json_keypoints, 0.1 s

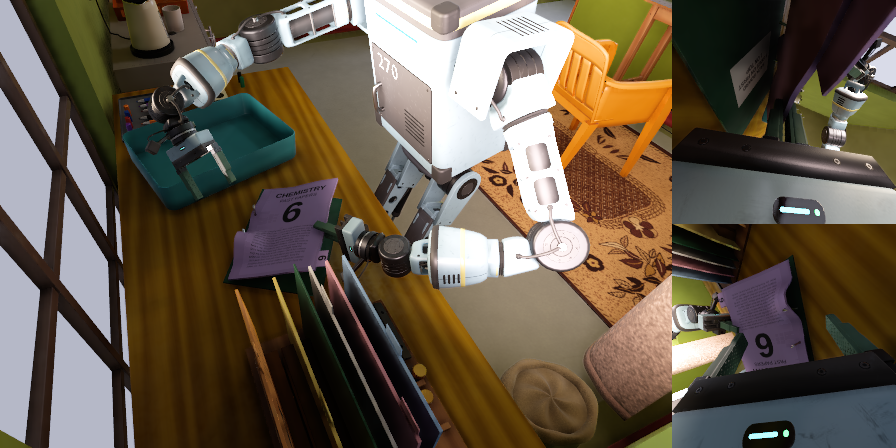R 586 -9 153, -21 64 -74, 65 -48 -59, 110. L 385 164 85, 46 -86 -21, 20 -13 97, 5. Base. Camera 664 774 813, -32 -61 -73, -90 44 2
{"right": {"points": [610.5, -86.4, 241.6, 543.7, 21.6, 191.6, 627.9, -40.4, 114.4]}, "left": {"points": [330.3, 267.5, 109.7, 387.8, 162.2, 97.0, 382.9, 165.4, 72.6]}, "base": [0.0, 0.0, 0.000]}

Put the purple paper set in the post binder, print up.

{"left": {"points": [330.5, 267.6, 107.0, 387.1, 163.0, 87.9, 382.6, 166.0, 68.6]}}
